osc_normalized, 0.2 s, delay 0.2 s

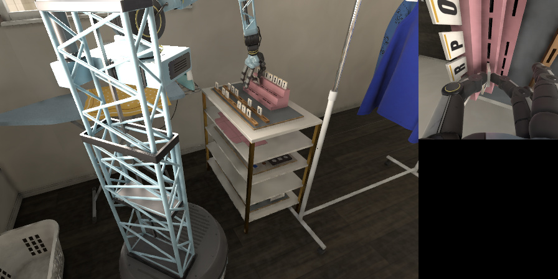R 903 -180 133, 31 -10 -95, -70 65 -30, 1, tips 0 -13 176, 30 100 175, 0 12 178, -30 95 176. Base. Camera -605 -570 709, 73 37 -57, 43 -90 -4

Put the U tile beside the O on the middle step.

[0.037, -0.005, -0.018, -0.038, 0.127, -0.030, 0.99, 0.000, -0.007, 0.003, 0.000, 0.000, 0.000, 0.000, 0.006, 0.003, 0.000, 0.000, 0.000, 0.000, 0.000, 0.000]
